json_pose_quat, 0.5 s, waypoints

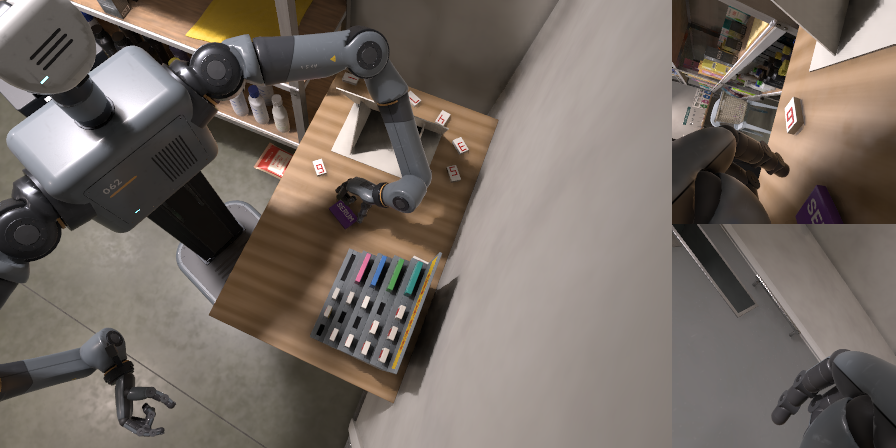R 420 -368 115, 87 44 -21, 47 -87 14, 23, tips 16 19 123, 26 74 125, 6 44 75, -13 40 67. L 353 323 53, -12 -49 -87, 99 -11 -8, 63, tips 16 7 124, 28 -100 125, 6 -44 75, -13 -40 66. Base. Camera 614 0 1145, -21 22 -95, 72 69 0
{"right": {"position": [0.420, -0.368, 0.115], "rotation": [0.101, -0.743, -0.235, -0.619], "gripper": 0.023, "thumb": [0.016, 0.019, 0.123], "index": [0.026, 0.074, 0.125], "middle": [0.006, 0.044, 0.075], "ring": [-0.013, 0.040, 0.067]}, "left": {"position": [0.353, 0.323, 0.053], "rotation": [0.144, 0.713, 0.651, -0.216], "gripper": 0.063, "thumb": [0.016, 0.007, 0.124], "index": [0.028, -0.100, 0.125], "middle": [0.006, -0.044, 0.075], "ring": [-0.013, -0.040, 0.066]}, "base": [0.000, 0.000, 0.000]}

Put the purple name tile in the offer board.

{"right": {"position": [0.420, -0.368, 0.116], "gripper": 0.024, "index": [0.025, 0.074, 0.125], "middle": [0.006, 0.044, 0.074]}, "left": {"position": [0.352, 0.312, 0.018], "rotation": [0.147, 0.700, 0.666, -0.211], "gripper": 0.062, "thumb": [0.017, 0.006, 0.124], "index": [0.028, -0.099, 0.125], "ring": [-0.013, -0.041, 0.066]}}
